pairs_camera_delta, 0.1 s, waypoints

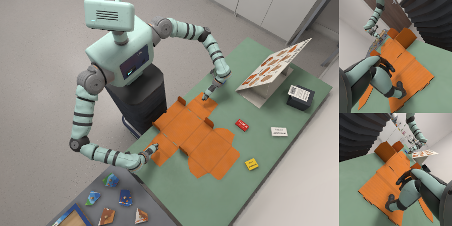R -94 224 1115, 12 33 94, 68 -72 16, 19, tips 14 18 91, 14 61 91, 5 37 63. L 239 -98 1245, -4 49 87, 69 -62 38, 19, tips 14 -17 90, 14 -61 92, 5 -37 63. Base. Camera 1143, -4 -41 -91

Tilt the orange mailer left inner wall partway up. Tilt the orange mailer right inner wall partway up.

R: position x=-8 y=+33 z=+16 rotation rx=+1.5 ry=+1.9 rz=-0.5 grip=+1 thumb thumb_x=+0 thumb_y=+0 thumb_z=+0 index index_x=+0 index_y=+0 index_z=+0 middle middle_x=+0 middle_y=+0 middle_z=+0 | L: position x=+24 y=+2 z=+28 rotation rx=-1.8 ry=-1.8 rz=+0.8 grip=+1 thumb thumb_x=+0 thumb_y=+0 thumb_z=+1 index index_x=+0 index_y=-1 index_z=+0 middle middle_x=+0 middle_y=+0 middle_z=+0 | base forward=+0 left=+0 turn_left=+0.0
